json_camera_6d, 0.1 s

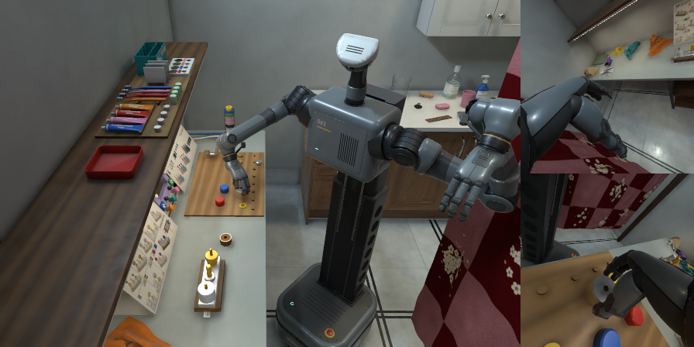R -87 64 1758, 0 80 59, 51 51 -69, 60, tips 17 8 124, 27 86 125, 6 84 125, -13 40 67. L 485 61 947, 0 80 60, 69 -43 58, 96, tips 17 13 122, 29 -106 123, 6 -107 125, -18 -107 121. Base. Camera 1158, 0 -80 -60
{"right": {"position": [-0.087, 0.064, 1.758], "rotation": [0.861, -0.303, 0.408, 0.508, 0.511, -0.693], "gripper": 0.060, "thumb": [0.017, 0.008, 0.124], "index": [0.027, 0.086, 0.125], "middle": [0.006, 0.084, 0.125], "ring": [-0.013, 0.040, 0.067]}, "left": {"position": [0.485, 0.061, 0.947], "rotation": [-0.721, -0.416, 0.554, 0.693, -0.429, 0.579], "gripper": 0.096, "thumb": [0.017, 0.013, 0.122], "index": [0.029, -0.106, 0.123], "middle": [0.006, -0.107, 0.125], "ring": [-0.018, -0.107, 0.121]}, "base": [0.000, 0.000, 0.000]}

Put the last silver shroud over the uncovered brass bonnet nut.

{"right": {"position": [-0.087, 0.068, 1.761], "rotation": [0.861, -0.301, 0.409, 0.508, 0.512, -0.693], "gripper": 0.059, "thumb": [0.017, 0.008, 0.123], "index": [0.027, 0.087, 0.125], "middle": [0.006, 0.083, 0.125], "ring": [-0.013, 0.040, 0.067]}, "left": {"position": [0.485, 0.061, 0.947], "rotation": [-0.721, -0.416, 0.554, 0.693, -0.429, 0.579], "gripper": 0.096, "thumb": [0.017, 0.013, 0.122], "index": [0.029, -0.106, 0.123], "middle": [0.006, -0.107, 0.125], "ring": [-0.018, -0.107, 0.121]}, "base": [0.000, 0.000, 0.000]}
